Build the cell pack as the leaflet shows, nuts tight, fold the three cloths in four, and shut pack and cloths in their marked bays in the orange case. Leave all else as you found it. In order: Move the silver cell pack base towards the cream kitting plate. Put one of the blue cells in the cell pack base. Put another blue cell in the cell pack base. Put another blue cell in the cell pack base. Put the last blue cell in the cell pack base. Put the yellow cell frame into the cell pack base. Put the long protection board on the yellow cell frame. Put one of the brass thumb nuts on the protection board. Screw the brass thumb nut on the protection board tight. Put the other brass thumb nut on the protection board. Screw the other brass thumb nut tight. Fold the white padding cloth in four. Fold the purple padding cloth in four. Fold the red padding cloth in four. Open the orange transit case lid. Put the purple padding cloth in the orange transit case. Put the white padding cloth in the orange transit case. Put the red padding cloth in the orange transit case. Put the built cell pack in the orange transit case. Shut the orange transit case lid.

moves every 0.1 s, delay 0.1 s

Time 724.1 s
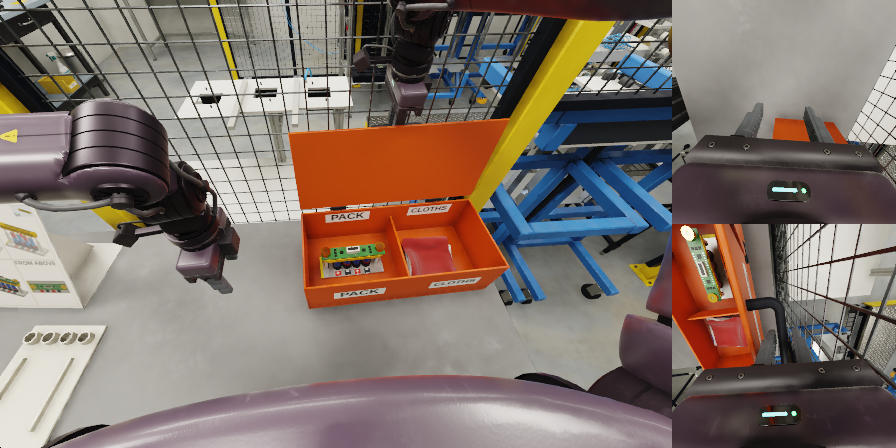C553 R535582376499599514489486598017e573507300 L452610304500600500489500599058e390520269 E494553

R501500498500500500494
hold
R501500500500500500496
hold
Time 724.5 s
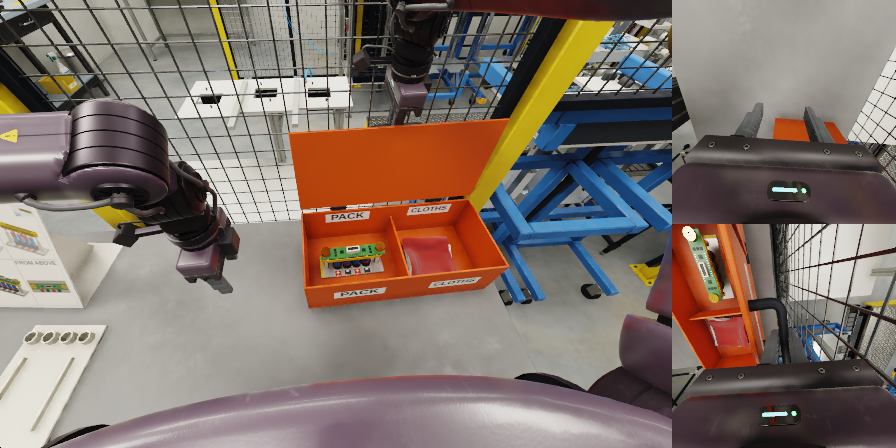C553 R535582376499599514489486598012e573507300 L452610304500600500489500599058e390520269 E494553

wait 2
R501499498
R501498495501499500500
R502497490502499500500
R503496485502499500500
